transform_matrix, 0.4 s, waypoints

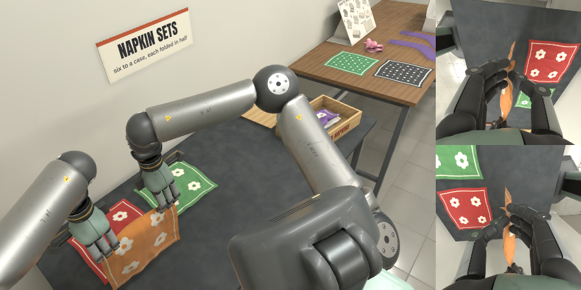R 547 -85 268, 1 0 -100, -100 0 -1, 0, tips 0 -7 143, 23 6 146, 0 10 146, -23 7 146. L 549 107 269, 1 -1 -100, 100 1 1, 0, tips 0 8 144, 23 -6 146, 0 -9 145, -23 -6 145. Base. Camera 11 188 934, 56 -53 -64, -73 -67 -9
right matrix: 0.003 -1.000 0.005 0.547 -1.000 -0.003 -0.005 -0.085 0.005 -0.005 -1.000 0.268; gripper: 0.000; thumb: 0.000 -0.007 0.143; index: 0.023 0.006 0.146; middle: 0.000 0.010 0.146; ring: -0.023 0.007 0.146
left matrix: -0.011 1.000 0.006 0.549 1.000 0.011 -0.008 0.107 -0.008 0.006 -1.000 0.269; gripper: 0.000; thumb: 0.000 0.008 0.144; index: 0.023 -0.006 0.146; middle: 0.000 -0.009 0.145; ring: -0.023 -0.006 0.145
base: 0.000 0.000 0.000

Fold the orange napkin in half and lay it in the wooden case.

right matrix: 0.003 -1.000 0.004 0.549 -1.000 -0.003 -0.005 -0.088 0.005 -0.004 -1.000 0.320; thumb: 0.000 -0.004 0.142; middle: 0.000 0.000 0.142; ring: -0.023 0.006 0.146
left matrix: -0.011 1.000 0.006 0.551 1.000 0.011 -0.007 0.104 -0.007 0.006 -1.000 0.320; thumb: 0.000 0.004 0.142; index: 0.023 -0.006 0.145; middle: 0.000 -0.001 0.141
